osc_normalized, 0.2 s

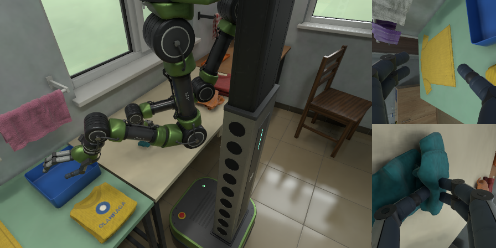R 397 58 189, 24 -73 -64, 20 -61 77, 10, tips 0 -14 145, 12 15 147, -12 13 146. L 333 562 387, 57 69 -44, -14 -45 -88, 70, tips 0 44 146, 12 -44 147, -12 -43 147. Base. Camera -326 715 979, 46 -64 -62, -82 -57 -3

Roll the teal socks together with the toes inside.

[0.000, 0.008, -0.016, 0.000, 0.000, 0.000, 0.84, 0.000, -0.003, 0.007, 0.000, 0.000, 0.000, 0.000, 0.009, 0.001, 0.000, 0.000, 0.000, 0.000, 0.000, 0.000, -0.11, 0.000, 0.000, 0.000, 0.000, 0.000, 0.000, 0.000, 0.000, 0.000, 0.000, 0.000, 0.000]
